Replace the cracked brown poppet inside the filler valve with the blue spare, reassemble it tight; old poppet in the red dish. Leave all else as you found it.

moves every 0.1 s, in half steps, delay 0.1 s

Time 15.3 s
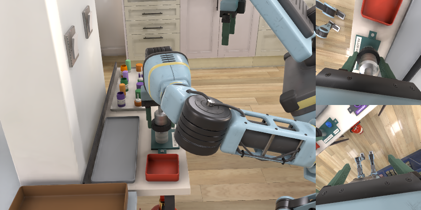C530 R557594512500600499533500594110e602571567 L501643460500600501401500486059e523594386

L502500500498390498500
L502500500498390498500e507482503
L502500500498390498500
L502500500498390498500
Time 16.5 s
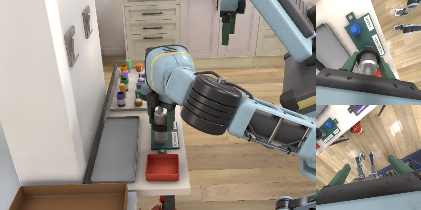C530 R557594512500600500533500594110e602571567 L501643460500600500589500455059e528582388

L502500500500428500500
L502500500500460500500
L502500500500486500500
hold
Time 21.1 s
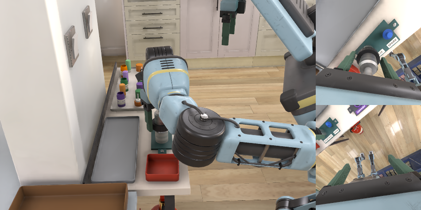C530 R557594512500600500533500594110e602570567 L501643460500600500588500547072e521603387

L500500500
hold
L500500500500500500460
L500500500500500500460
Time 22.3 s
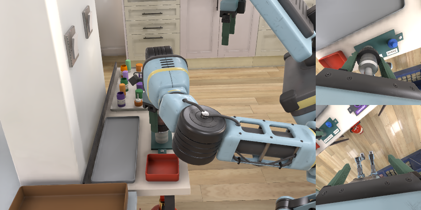C530 R557594512500600499533500594110e602571567 L501643460500600500550500587059e521601387

L500498500500388500500
L500498500500390500500
L500500500500390500500
L500500500500390500500e504484499
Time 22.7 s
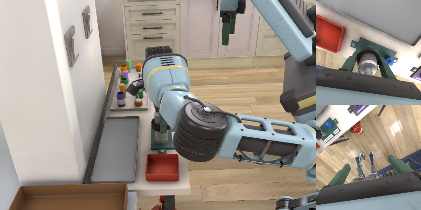C530 R557594512500600500533500594110e602571567 L501643460500600500462500593059e522599387

L500500500500390500500
L502500500500390500500
L502500500498390500500
L502500500498390500500
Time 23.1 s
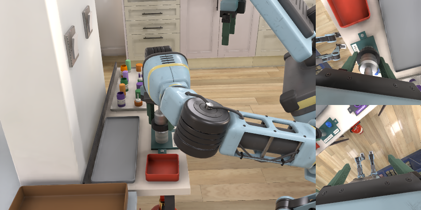C530 R557594512500600499533500594110e602571567 L501643460500600500407500536059e523596387

L502500500498390500500e504484501
L502500500498390500500
L502500500498390500500
L502500500498390500500
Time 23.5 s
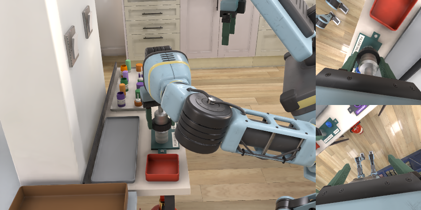C530 R557594512500600500533500594110e602570567 L501643460500600501410500457059e523593386

L502500500498390500500e507480503
L502500500498392500500
L502500500498390500500
L502500500498390498500
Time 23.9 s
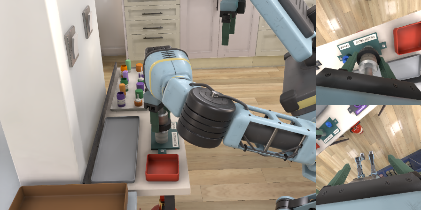C530 R557594512500600499533500594110e602571567 L501643460500600501469501405059e524590386

L502500500498390498500e507480505
L502500500498390498500
L502498500498390498500
L502498500498390498500
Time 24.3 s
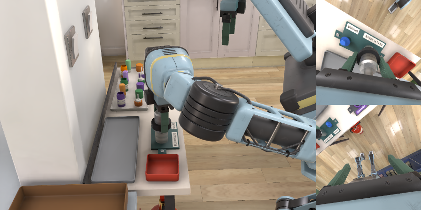C530 R557594512500600500533500594110e602570567 L501643460499600501547501412059e526586387

L502498500498390498500e509478506
L502496500500390498500
L502496500500400498500
L502494500500416498500
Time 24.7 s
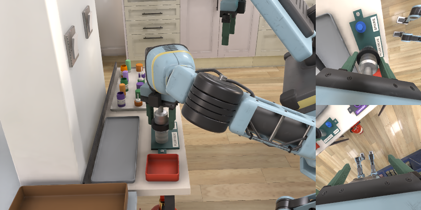C530 R557594512500600499533500594110e602570567 L501643460499600500596501471059e528582388

L502494500500444498500
L502494500500474498500
hold
hold
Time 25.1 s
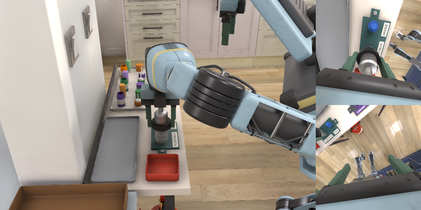C530 R557594512500600499533500594110e602570567 L501643460499600500600501496059e528581388

L502494500500500498513
hold
hold
hold
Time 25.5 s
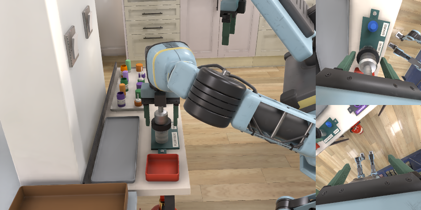C530 R557594512500600500533500594110e602570567 L501641460500600500600500496072e528581388

L498502500500504500500
L500502500500526500500
L500502500500554500500
L500502500500582500500e495512497
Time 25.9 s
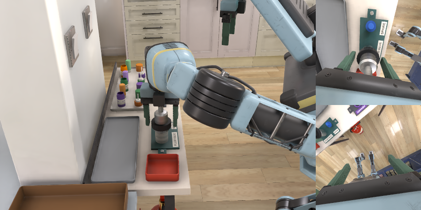C530 R557594512500600499533500594110e602570567 L501642460500600500599500483072e528581388

L500500500500600500500
L500500500500606500500
L500500500500608500500
L500500500500608500500
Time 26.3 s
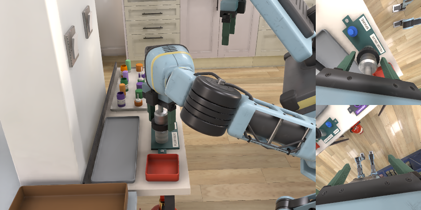C530 R557594512500600499533501594110e602571567 L501642460500600500563500422072e526585388

L500502500500608500500e494514499
L500502500500610500500
L500500500500610500500
L500500500500608500500
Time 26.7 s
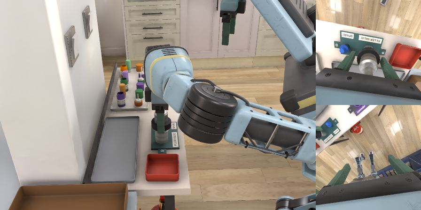C530 R557594512500600500533500594110e602570567 L501642460500600500477500403072e525590387

L500500500500608498500e496514499
L500500500500610498500
L500500500500610500500
L500502500500608500500
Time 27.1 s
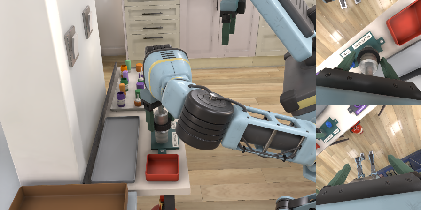C530 R557594512500600499533500594110e602571567 L501642460500600500414500449072e523593387

L500502500502608500500e497510496
L500500500500608500500
L500498500500608500500
L500502500500610498500
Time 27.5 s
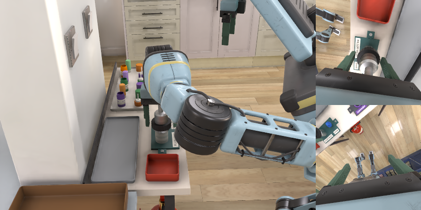C530 R557594512500600499533500594110e602570567 L501642460500600500401500517072e523595387

L500502500500610498500
L500500500500608500500e498508500
L500500502502608500500
L500500500500608500500
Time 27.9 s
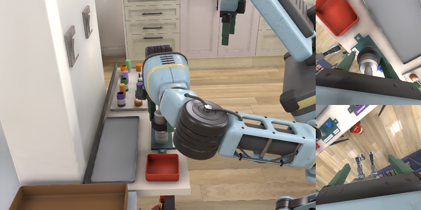C530 R557594512500600499533500594110e602571567 L501642460500600500452500588072e522598387

L500500500500608500500e498508500
L500502500500610500500
L500500500500610500500
L500500500500608500500
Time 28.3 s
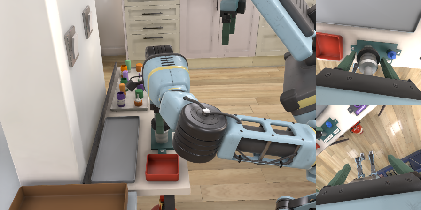C530 R557594512500600500533500594110e602570567 L501642460500600500521500598072e521600387

L500500500500606500500e498506502
L500502500500592500500
L500500500500570500500
L500500500500540500500
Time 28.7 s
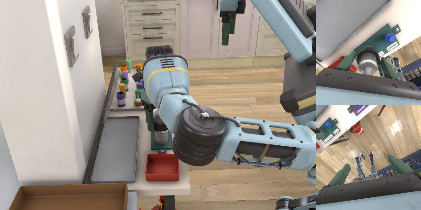C530 R557594512500600499533500594110e602571567 L501643460500600500580500560072e521602387

hold
hold
hold
L500500500500500500460
L500500500500500500460
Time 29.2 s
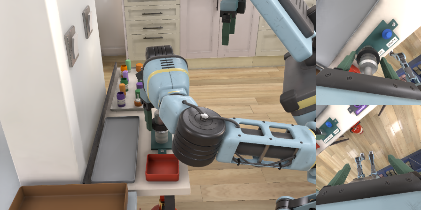C530 R557594512500600499533500594110e602571567 L501643460500600500586500551072e521603387

L500500500500500500460
L502500500500500500490
L502500500500486500490
L502500500500462498490
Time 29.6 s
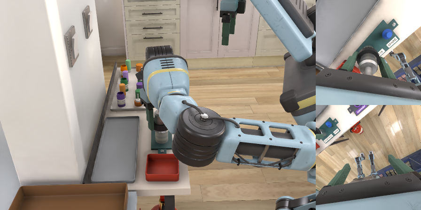C530 R557594512500600500533500594110e602571567 L501643460499600500586500551060e521603387

L502500500500438500500
L502500500500416500500e502490500
L502500500500404500500
L502500500500400500500
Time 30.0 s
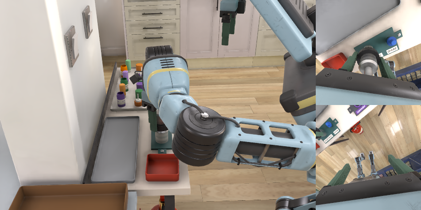C530 R557594512500600499533500594110e602571567 L501643460500600500558500582060e521602387

L502498500500400500500e502486502
L502498500500400500500
L502498500500400500500
L502496500500400500500
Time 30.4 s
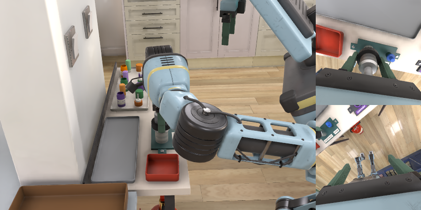C530 R557594512500600500533500594110e602571567 L501642460500600500479500598060e522599387

L502496500500408500500e504484499
L502494500500424500500
L502494500500448500500
L500500500500476500500
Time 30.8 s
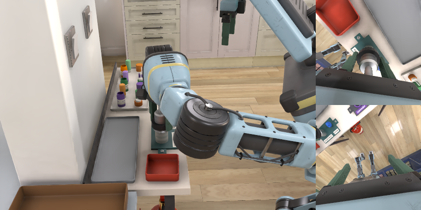C530 R557594512500600500533500594110e602571567 L501642460500600500426500568060e522597387

hold
L500500500
hold
L500502500
L500506500
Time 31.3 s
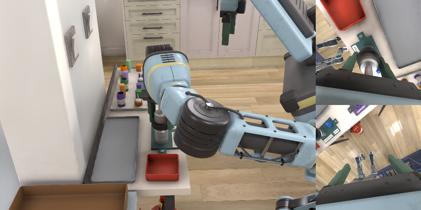C530 R557594512500600499533500594110e602571567 L501642460500600500423500563060e522597387

L500508500
hold
hold
L500502500500500500511
L500498500
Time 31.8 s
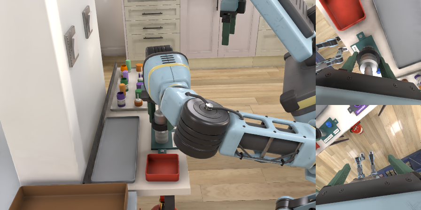C530 R557594512500600499533500594110e602571567 L501642460500600500423500563062e522597387

L500486500
L500474500
L500468500
L500470500
